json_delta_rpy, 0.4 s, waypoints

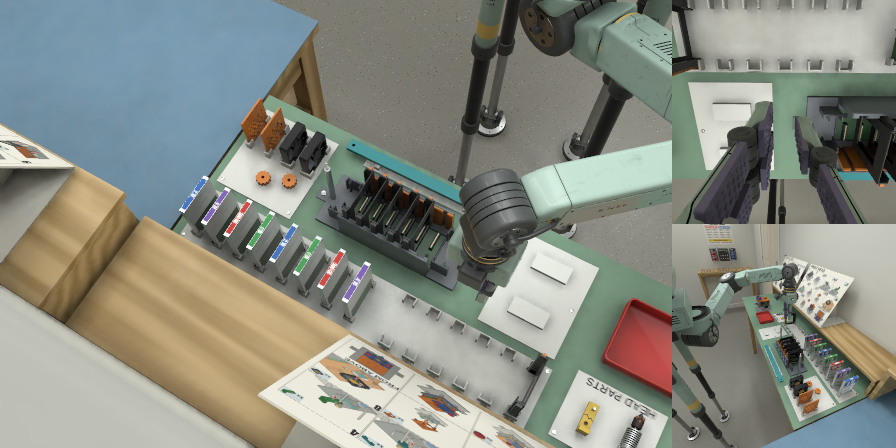R 683 12 152, 0 0 -100, -14 -99 0, 18. Base. Camera 1029 35 1146, -33 -22 -92, -39 92 -9

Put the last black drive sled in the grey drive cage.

{"arm": {"position": {"x": 90.0, "y": 121.9, "z": -38.2}, "rotation": {"roll": 0.2, "pitch": -0.1, "yaw": 0.0}}, "base": {"forward": -0.1, "left": 0.0, "turn_left": 0.0}}
